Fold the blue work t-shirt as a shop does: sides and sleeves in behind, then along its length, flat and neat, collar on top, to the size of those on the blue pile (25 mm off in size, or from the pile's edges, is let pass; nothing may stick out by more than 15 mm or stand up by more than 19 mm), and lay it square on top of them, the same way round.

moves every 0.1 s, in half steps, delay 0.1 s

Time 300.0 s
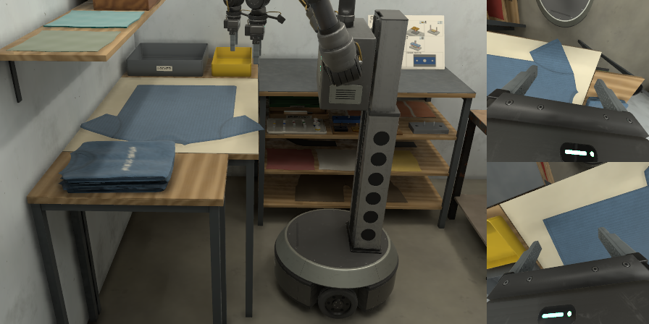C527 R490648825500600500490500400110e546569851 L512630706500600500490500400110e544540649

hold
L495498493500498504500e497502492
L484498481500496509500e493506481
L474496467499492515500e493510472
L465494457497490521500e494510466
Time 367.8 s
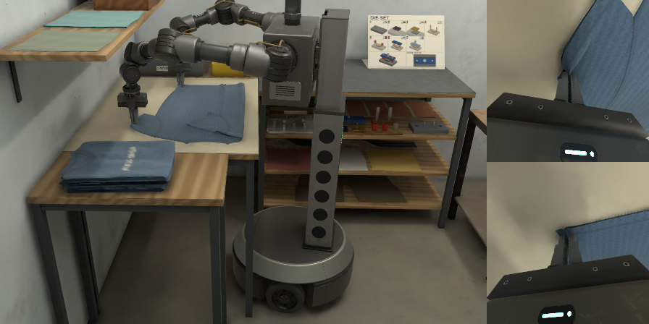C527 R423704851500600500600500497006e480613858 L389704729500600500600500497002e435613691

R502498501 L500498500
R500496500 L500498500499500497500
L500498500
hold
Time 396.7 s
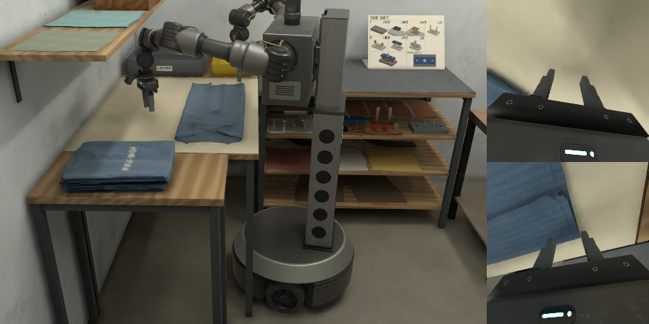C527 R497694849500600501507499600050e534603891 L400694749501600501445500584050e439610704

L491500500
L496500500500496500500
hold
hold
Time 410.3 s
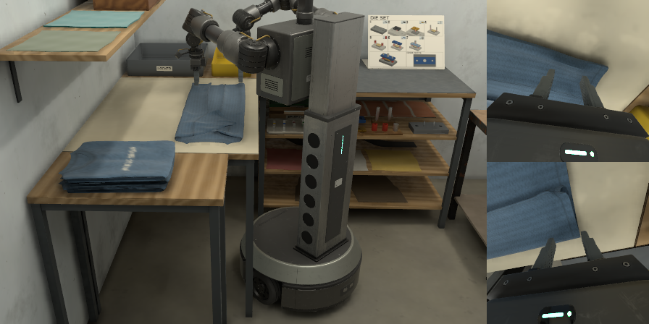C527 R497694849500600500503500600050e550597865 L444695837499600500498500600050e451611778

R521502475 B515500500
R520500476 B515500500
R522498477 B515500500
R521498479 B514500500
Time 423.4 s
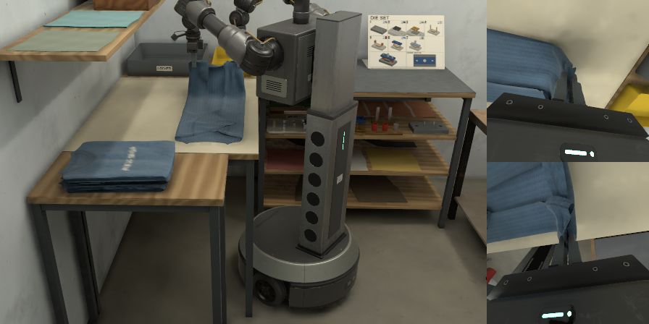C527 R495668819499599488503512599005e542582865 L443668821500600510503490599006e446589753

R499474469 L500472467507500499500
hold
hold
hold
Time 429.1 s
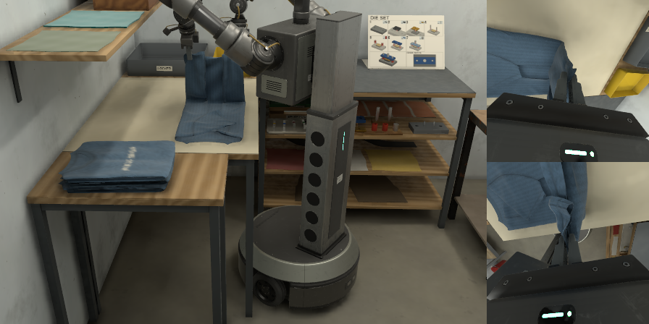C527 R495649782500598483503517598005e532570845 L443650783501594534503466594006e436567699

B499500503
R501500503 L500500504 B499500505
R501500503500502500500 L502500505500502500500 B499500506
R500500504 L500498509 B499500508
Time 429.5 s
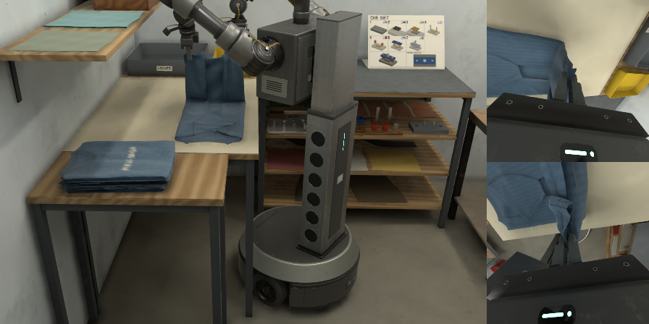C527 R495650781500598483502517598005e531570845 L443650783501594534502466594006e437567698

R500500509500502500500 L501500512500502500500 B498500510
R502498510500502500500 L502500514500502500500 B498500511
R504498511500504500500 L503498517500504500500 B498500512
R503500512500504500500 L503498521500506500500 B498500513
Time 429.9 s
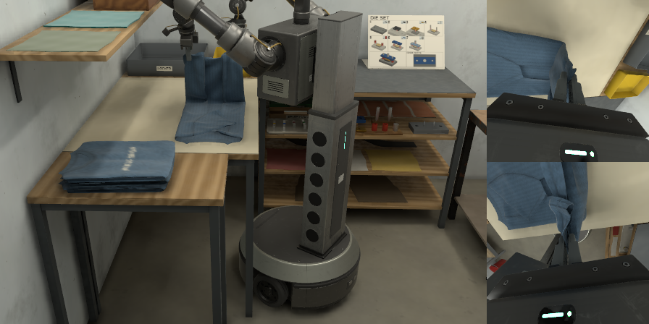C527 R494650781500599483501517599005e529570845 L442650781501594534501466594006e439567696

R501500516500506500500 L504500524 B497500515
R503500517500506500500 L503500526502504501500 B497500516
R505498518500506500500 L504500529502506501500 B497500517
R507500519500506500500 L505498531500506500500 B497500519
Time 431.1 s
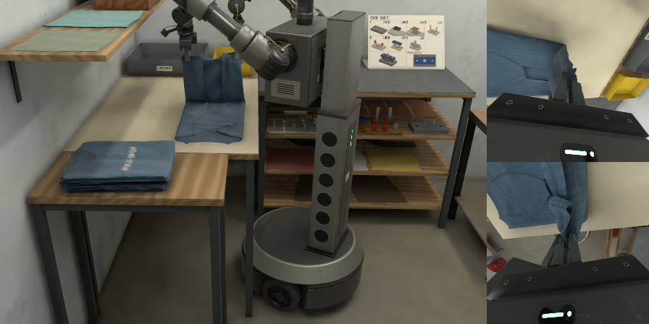C527 R493650778501598483498517598005e521572846 L441650778500594534499466594006e451568693

R509500528500510500500 L509498546502510501500 B495500525
R509498531500510500500 L510498549502510501500 B495500526
R508500530500510500500 L508500548500508500500 B495500526
R508500530500510500500 L507500550500510500500 B496500525
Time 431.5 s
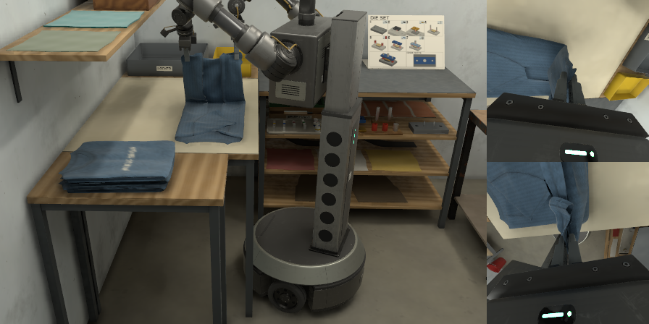C527 R493649778501598483498517598005e518573847 L441650777499594534498466594006e457569692

R509500533500510500500e524498525 L507500550500510500500 B496500525
R509500533500510500500 L507500550502510501500 B495500525
R509498531500510500500 L509500551500510500500 B495500525
R510498529500510500500 L510498549500510500500 B495500526
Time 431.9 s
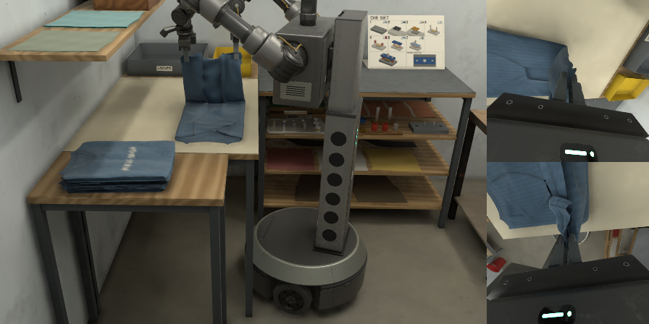C527 R492650778501598482498518598005e515573848 L440650777499594534498466594006e462570693

R508500530500510500500 L507498550500510500500 B495500525
R508500530500510500500 L508500548502510501500 B496500524
R509500531501510498500 L510500549502510501500e513504546 B496500523
R509500531500510500500 L508500548500510500500 B496500523
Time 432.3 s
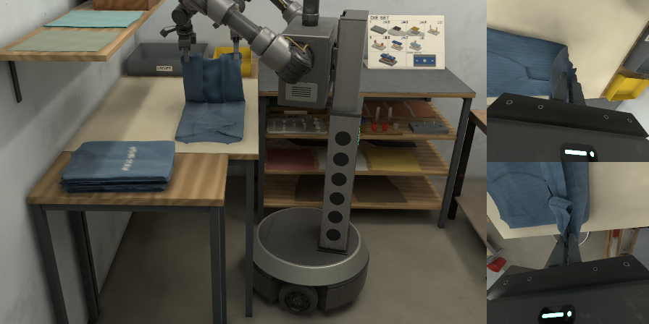C527 R492649778500598483498517598005e513574849 L440650776499594534498466594006e468572694

R509500528500508500500 L507498546500510500500 B496500522
R509498528500508500500 L509498546502508501500 B496500521
R508500526500508500500 L508500544502508501500 B496500521
R506500525500510500500 L507502541500508500500 B496500519
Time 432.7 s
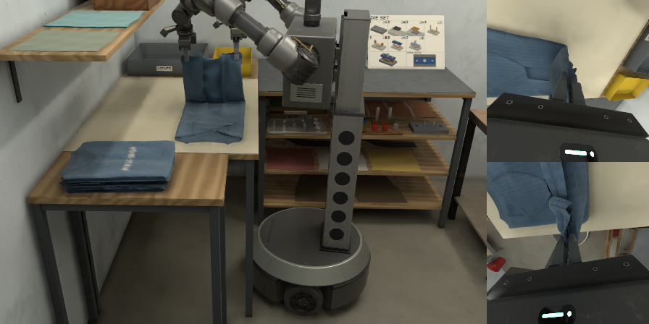C527 R493650778501598483498517598005e511575850 L440650777499594534498466594006e474574696

R506500525500508500500 L508500539500508500500 B497500518
R508498526500508500500 L508500539500508500500 B497500517
R508498524500508500500 L507498537500508500500 B497500516
R508500520500508500500 L506500534500508500500 B497500515
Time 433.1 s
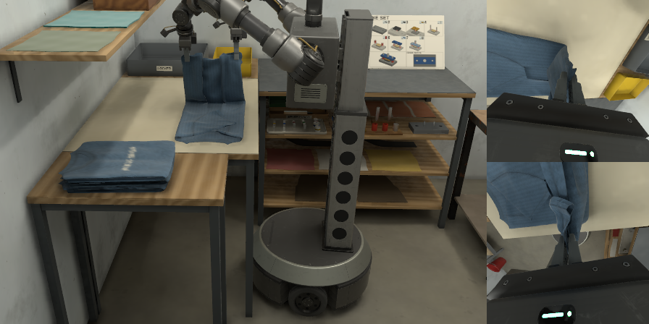C527 R493649778501598482499518598005e509576851 L441650777500594534499466594006e479576699

R507500517500506500500 L507500532502506501500 B497500513
R506500516500506500500 L506500529502506501500 B498500512
R506498516500506500500 L507500528500506500500 B498500510
R506500516 L506500525 B499500509
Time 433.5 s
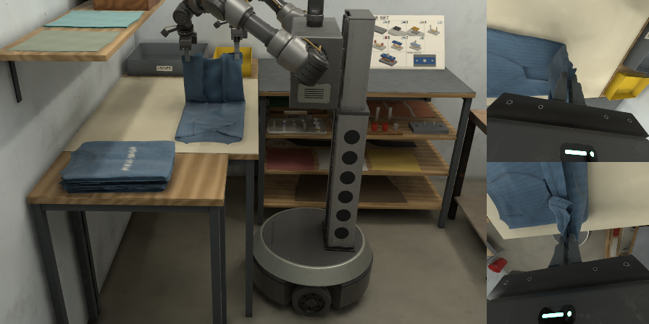C527 R493649779500598482500518598005e508577852 L441649778500594534499466594006e482578701

R506500516500504500500 L505500522500504500500 B499500507
R506500512 L505498518 B499500506
R505500509500504500500e512494508 L504500515500504500500 B499500504
R504500506 L506500512
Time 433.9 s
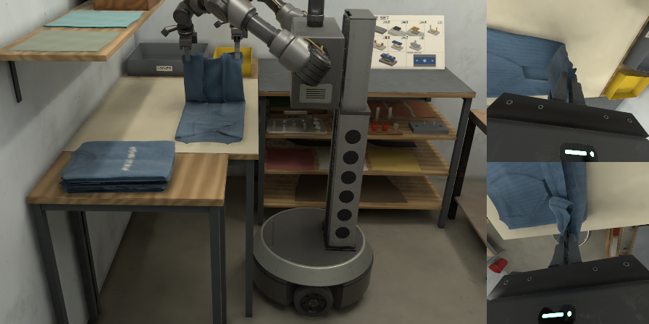C527 R494650780500598482500518598005e509577853 L441650780500594534500466594006e484579703

R504498506500502500500 L504498511
R502500505500502500500 L503500508502502501500
R503500504 L502500505
hold
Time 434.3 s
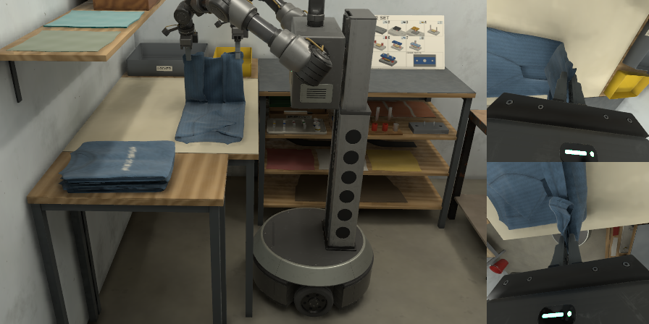C527 R494650781500598482502518598005e510577854 L442650782500594534501466594006e485579704

L500498500
hold
hold
hold
hold
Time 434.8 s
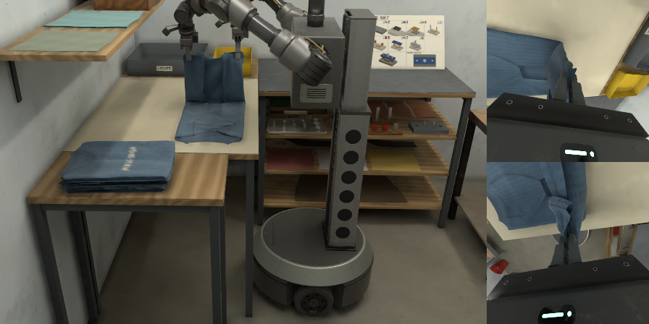C527 R494650781500598483502517598005e510577854 L442650782500594535502465594006e485579705

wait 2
R502498492500502500500 L502498492500502500500
R501496485500504500500 L501496485498504499500
R501496479 L501494479
R503496475 L501494474497500501500
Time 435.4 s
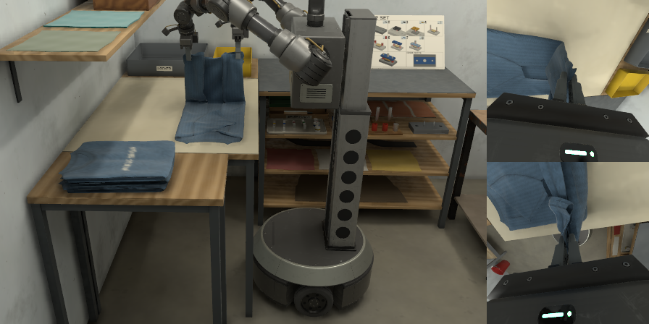C527 R494649779500598483503517598005e509576852 L442649779501594534503466594006e485578703

R502496472 L503496470496500500500
R501494470502500501500 L504496469
R502494468 L502494468496500500500
R502494463 L502494463496500500500
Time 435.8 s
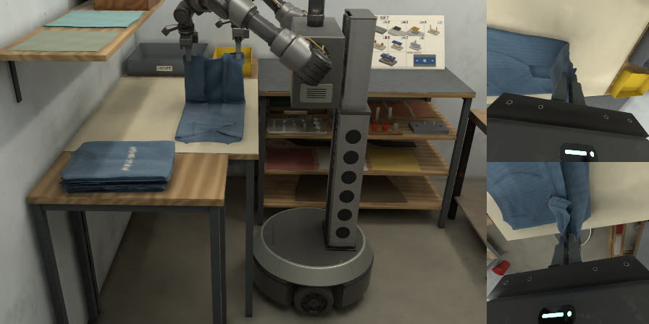C527 R495648773499599484503516599005e505573846 L443648773501595531503469595006e484575698

R501496461 L502496459496500500500
R502498459 L502500459496500500500
R501502456500500500500 L503502457494500499500
R502504454 L503504453494500499500
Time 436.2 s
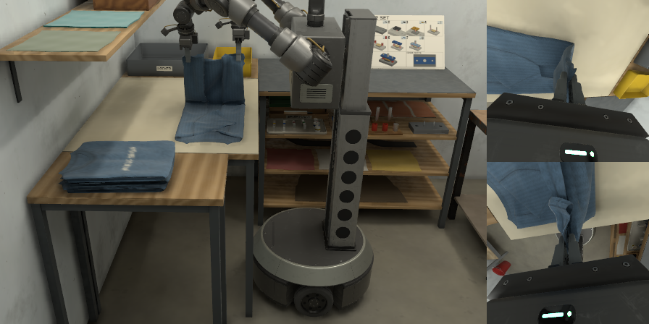C527 R495648765499599484503516599005e501571838 L443648765501596528503472596006e484572693

R502508450e479488446 L502506450493500501500
R501512447e477492442 L499512446493500501500
R500516445 L500516445491500500500
R498520444 L499520442492500498500
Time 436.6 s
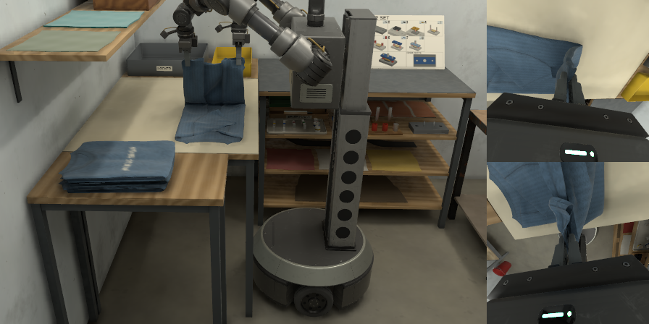C527 R495650754499599484503516599005e496570827 L443650755500597523503477597006e484570687

R497524441 L499524442492500498500
R499526442 L497528441493500501500
R500530440497500501500 L500532440493500501500
R500534440496500500500 L500534440491500500500
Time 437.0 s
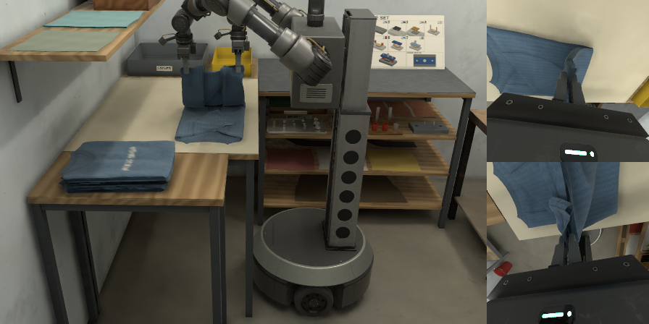C527 R495656742499599484503516599005e490572814 L443656743500598518503482598006e482570680

R499536442 L499536442491500500490e496500476
R499538446497500501500 L498538444491500500500e497502479
R498538448497500501500 L499538446494500499500e491510473
R500538449496500500500 L500538449494500499500e482522467
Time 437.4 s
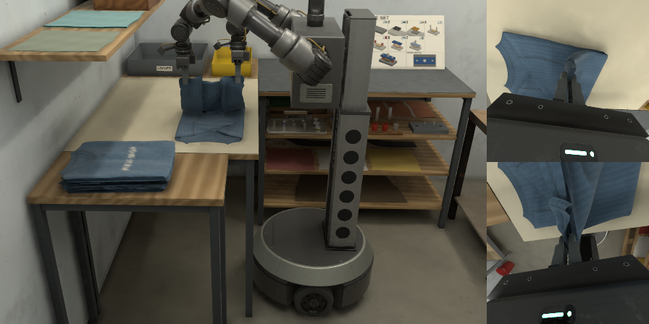C527 R494663731500598482503518598005e484578802 L442663732500599513503487599005e481571674

R499540451 L499540451493500501500e482522469
R499542455497500501500 L500542453493500501500
R500540458497500501500 L499540455493500501500e485522475
R501540461 L502540459494500499500e482530473
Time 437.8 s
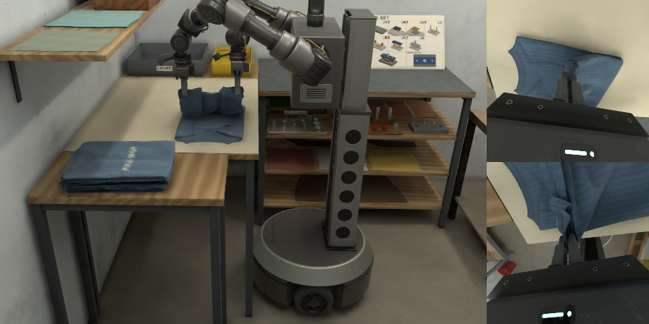C527 R494672722500598480503520598005e481584793 L442672722500600509503491600005e477575668

R500538462497500501500 L500538462494500499500e484528477
R499538466497500501500 L499538464494500499500
R499536469 L499538469e486526482
R500534471497500501500 L500536471495500502500e484530479
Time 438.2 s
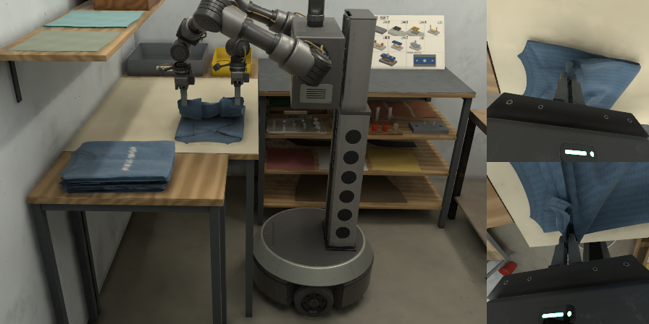C527 R494679715500598479503521598005e479590785 L442679715501600505503495600005e474581664

R500532473 L500534473e486528482
R501532476 L500530473496500500500e490522489
R500530478 L500530478496500500500
R501528480498500499500 L499528479496500500500e490522489
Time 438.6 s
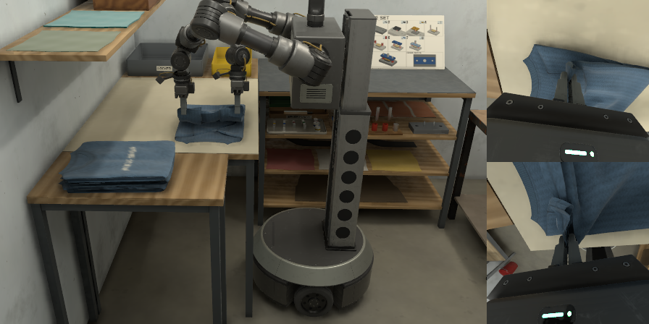C527 R494686710499598478503522598005e478595779 L442686710500600503503497600005e472586661

R501524480 L500526482e489526486
R500522482 L500522482497500501500e491526487
R499520484 L501520485
R499518488e501510485 L502516487497502501500
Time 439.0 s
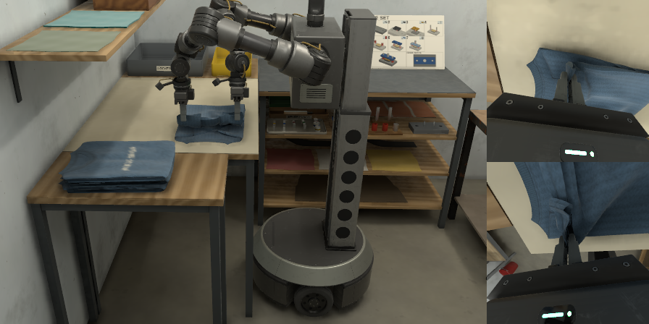C527 R494691706500598478503522597005e477600776 L442691706500600501503499600005e470591658

R501510494 L501510494
L501504498498500499500
hold
hold
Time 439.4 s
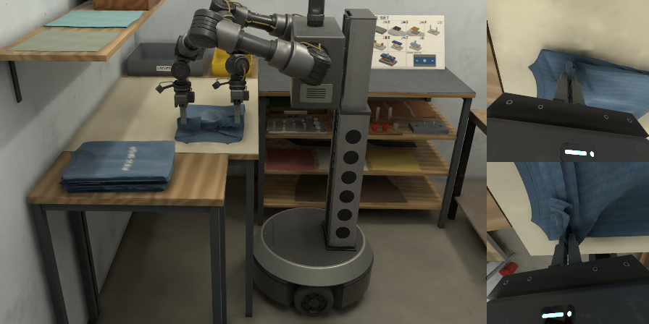C527 R494692705500598478503522597005e477600774 L442692705500600500503500600005e469591658

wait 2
R499502497497502501500 L499502497497500501500
R498504495 L498504495496500500500
R499508493497500501500 L497506492494500499500
R500508491497500501500 L498508490494500499500
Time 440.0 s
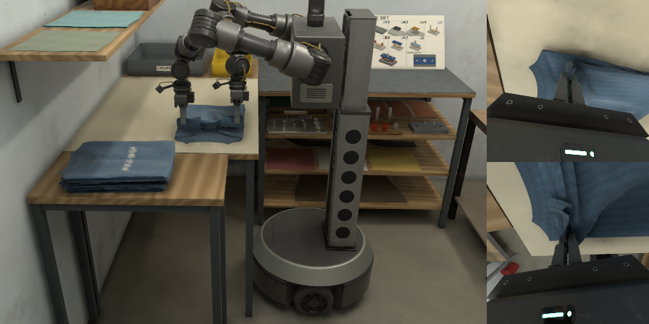C527 R493693704499597477504523597005e477601774 L441693705500600499503501600005e469592659

R500510491496500500500 L498510490493500501500
R500510491496500500500 L499510493493500501500
R499510493 L498508495
R500506496497500501518 L499506497496500500518e496512503
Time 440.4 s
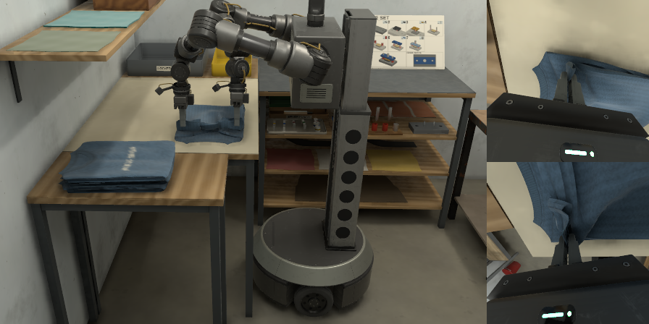C527 R493695703499597475504526597005e476603774 L441695703500600494503506600005e469593662

R501498498497500501500 L499500497496500500500
R501490498496500500535 L501496498496500500532
R500486500494500499500 L502492501496500500500
R501486503494500499518 L501490503493500501510
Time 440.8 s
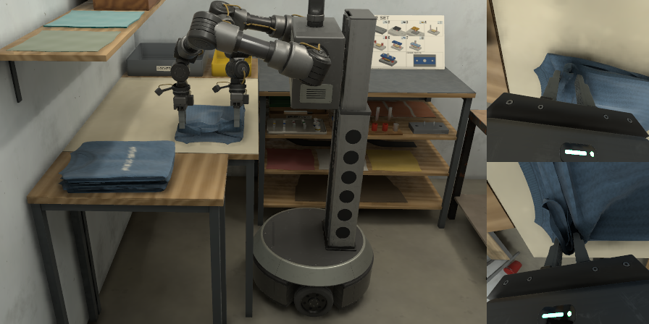C527 R493694702499596472504528596036e476603775 L441695702500600492503508600040e469593663

R500490504496500500500 L502490505493500501500
R497492507495500502507 L504492506493500501507
R496492509495500502500 L505494507494500499500
R497492510496500500506 L505494509494500499506
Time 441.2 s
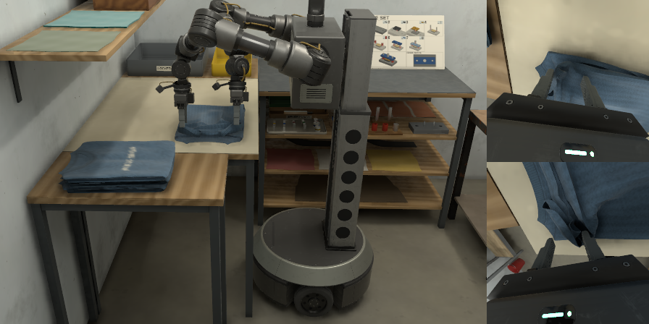C527 R493692703498595469503531595053e475603779 L442693703499599487503513599053e469592667

R498492508496500500500 L504492511494500499500
R498492508496500500500 L505492509493500501500
hold
R499498502498500499500
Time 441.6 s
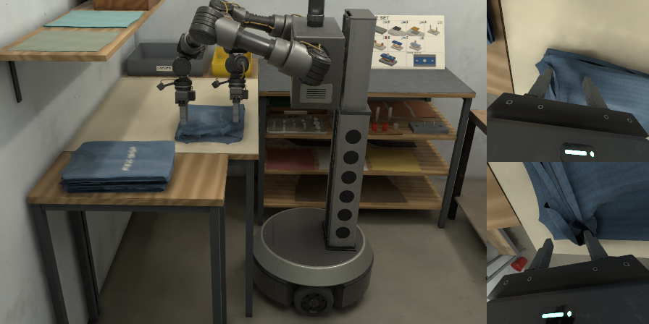C527 R492691705498594466503534594059e475603783 L442692705499598483503518598059e470591671

hold
hold
hold
hold
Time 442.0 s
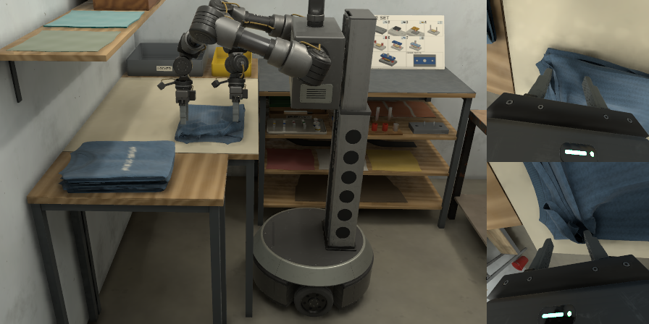C527 R492690705498594465503535594059e475603783 L442692705499598482503518598059e470591671

hold
hold
L501500503
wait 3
R501488507 L503500504
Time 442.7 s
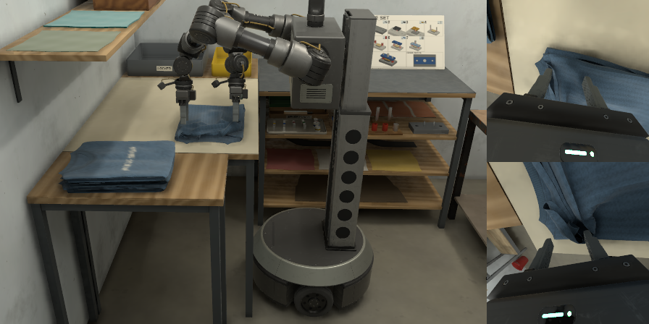C527 R492690705498594465503535594059e475603783 L442692705499598482503518598059e470591671

R502478514 L507502508
R501480525 L510502511
R501492531 L509502513
R501500536 L509502513
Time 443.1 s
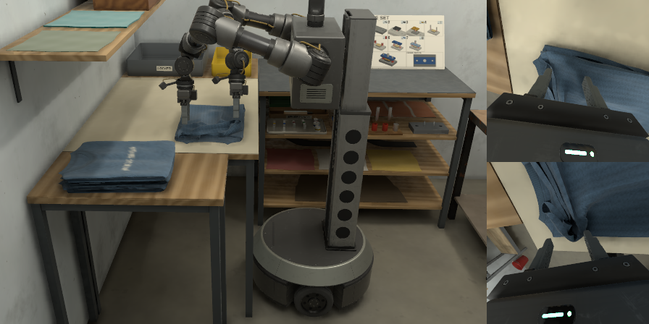C527 R493687709498594465504535594059e475601788 L444692707499598482503518598059e470592673

R501506536 L507504512
R501516540e497506534 L509508509
R502528543e495516533 L507512508
R502536528e494526517 L507516508
